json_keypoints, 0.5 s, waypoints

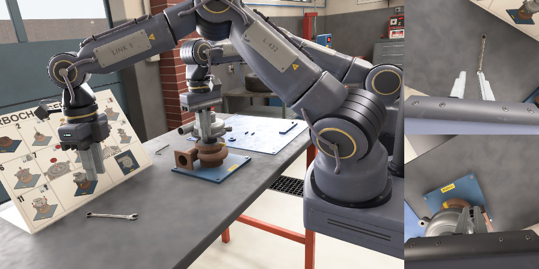R 446 162 138, -1 0 -100, 32 95 0, 8. L 509 481 138, 0 -1 -100, 43 -90 1, 22. Base. Camera -54 775 394, 61 -73 -32, -78 -61 -10
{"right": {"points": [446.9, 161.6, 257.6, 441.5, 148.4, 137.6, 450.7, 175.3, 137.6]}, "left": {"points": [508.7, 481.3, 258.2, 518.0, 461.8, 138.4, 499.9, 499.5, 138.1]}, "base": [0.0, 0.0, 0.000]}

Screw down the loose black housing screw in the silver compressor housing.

{"right": {"points": [453.2, 166.1, 257.6, 439.6, 165.1, 137.7, 465.9, 167.5, 137.6]}, "left": {"points": [508.9, 481.1, 258.2, 518.2, 461.6, 138.3, 500.1, 499.3, 138.1]}, "base": [0.0, -0.2, 0.000]}
